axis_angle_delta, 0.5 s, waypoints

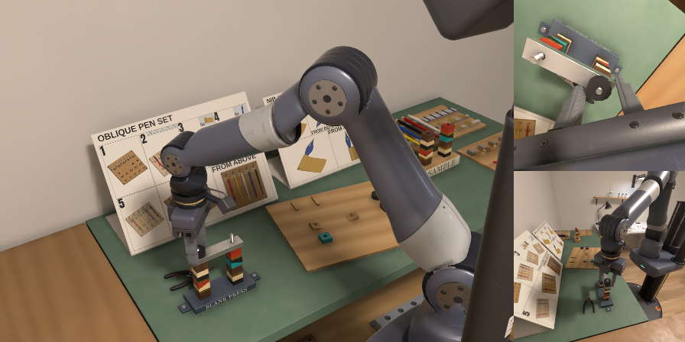R 517 217 140, 0 0 -100, -63 78 0, 43. Base. Camera -283 668 876, 68 -52 -52, -63 -78 -4

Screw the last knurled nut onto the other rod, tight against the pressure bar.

position: -0.4 -3.2 2.6; rotation: -0.01 0.00 1.00 9.7
base: 0.0 0.0 0.0
